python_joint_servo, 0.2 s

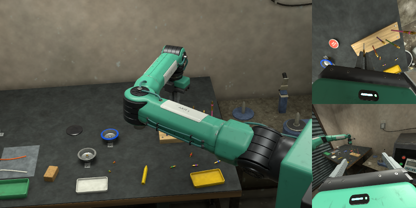R joints 29 22 -1 134 -92 73 -16, 467 -105 393, 29 96 -7, 96 -28 4, 110. L joints 31 90 -36 77 -89 84 -13, 451 752 150, 1 0 -100, 0 -100 0, 6. Torso joints 653. Camera -932 -113 1280, 68 47 -57, 54 -84 -4
right.servo_j([0.505, 0.387, -0.016, 2.337, -1.606, 1.278, -0.283])
right.gripper.move(0.110)
left.servo_j([0.544, 1.571, -0.631, 1.351, -1.551, 1.475, -0.225])
left.gripper.move(0.006)
torso.move(0.653)

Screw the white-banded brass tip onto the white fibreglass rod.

left.servo_j([0.536, 1.575, -0.629, 1.356, -1.550, 1.469, -0.756])
left.gripper.move(0.000)
